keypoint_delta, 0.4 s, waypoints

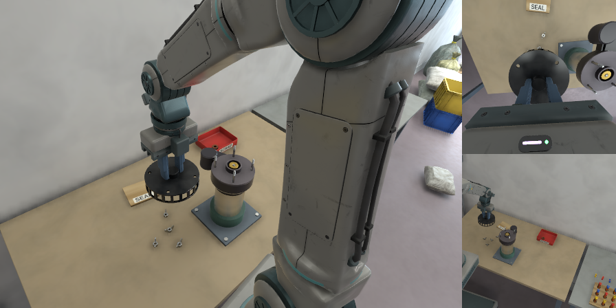R -92 446 447, 0 100 -1, 72 1 70, 28. Base. Camera 1529, 7 65 76, 100 -10 0

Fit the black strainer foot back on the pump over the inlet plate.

R623479590522500520481499481 B500500500
